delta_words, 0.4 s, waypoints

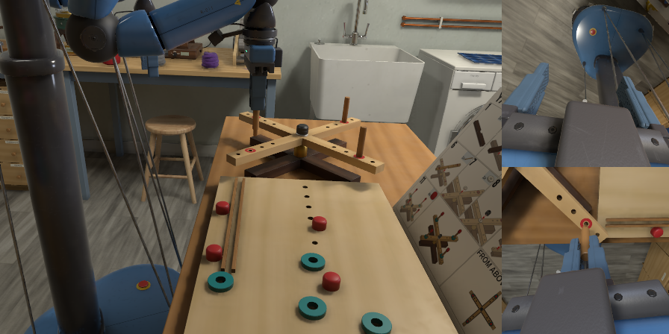R 21 250 867, 0 100 0, 14 0 -99, 12. L -285 262 1225, 0 100 0, 39 0 -92, 94. Base. Camera 438, 1 42 91, 100 -3 0

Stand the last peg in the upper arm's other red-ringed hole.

R left 10 down 26 near 3 tipaway 0 close 12 L right 0 B500500500
